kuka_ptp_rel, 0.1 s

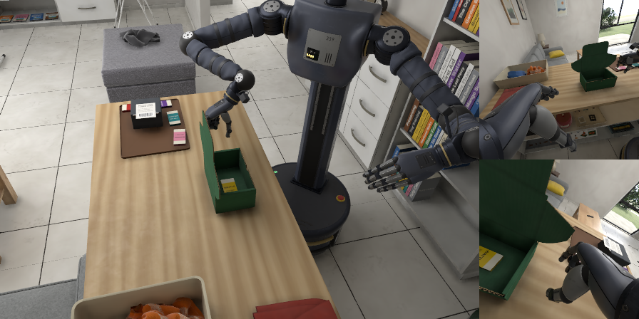R joints 66 50 -85 125 33 -100 125, 486 -216 97, 15 12 -98, 65 -76 0, 42, tips 15 8 124, 15 85 125, 6 44 74, -10 40 66, -21 39 59. L joints 52 54 -20 72 103 -90 -19, 562 361 264, -18 -47 -86, -81 57 -15, 96, tips 15 12 123, 21 -106 124, 4 -106 125, -13 -107 122, -28 -104 102. Torso joints 692. Base. Camera 1366 372 927, -65 -36 -67, -51 86 3

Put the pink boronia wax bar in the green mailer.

R: PTP_REL {A1 -0.84, A2 4.60, A3 -0.42, A4 0.46, A5 -1.21, A6 4.18, A7 -0.06}
R: GRIP(42.0)
L: PTP_REL {A1 0.13, A2 -0.02, A3 -0.03, A4 -0.07, A5 -0.01, A6 -0.07, A7 0.03}
